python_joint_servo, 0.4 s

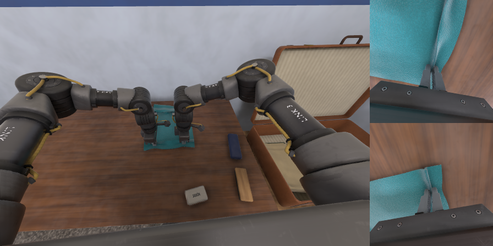R joints 93 3 -113 91 -67 2 90, 497 -38 136, 0 1 -100, -100 3 0, 7. L joints 92 15 -111 98 -69 -1 80, 502 119 136, 0 0 -100, -100 4 0, 7. Torso joints 676. Base. Head -6 49. Camera 127 -8 710, 66 -7 -75, -10 -100 0
right.servo_j([1.623, 0.055, -1.969, 1.587, -1.168, 0.043, 1.566])
right.gripper.move(0.007)
left.servo_j([1.605, 0.263, -1.937, 1.705, -1.212, -0.017, 1.398])
left.gripper.move(0.007)
torso.move(0.676)
base.move(0.000, 0.000, 0.000)
head.move(-0.100, 0.851)

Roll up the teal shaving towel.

right.servo_j([1.710, 0.072, -1.937, 1.688, -1.195, 0.094, 1.644])
left.servo_j([1.707, 0.273, -1.940, 1.805, -1.218, 0.049, 1.481])
torso.move(0.675)
